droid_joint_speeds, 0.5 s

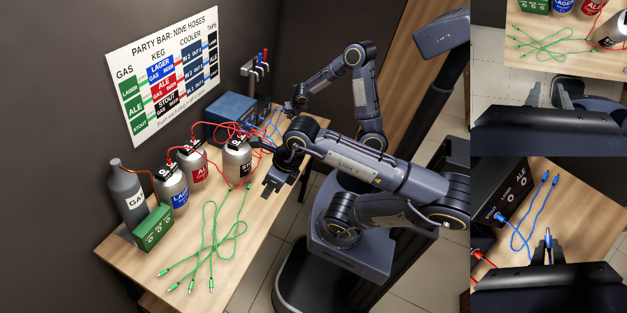R joints -7 27 -31 110 -51 24 72, 470 -414 900, 28 -35 -89, -76 -65 1, 14. L joints -3 -26 -2 107 -21 84 0, 276 329 1163, 26 1 -97, 4 -100 0, 31. Torso joints 498. Base. Camera 106 814 1759, 36 -64 -68, -86 -50 1

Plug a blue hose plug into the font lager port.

[0.70, 0.06, 0.64, -0.35, 0.33, -0.07, -1.21, 1.00, 0.00, 0.00, 0.00, 0.00, 0.00, 0.00, 0.00, 0.72, 0.000, 0.000, 0.000, 0.000]
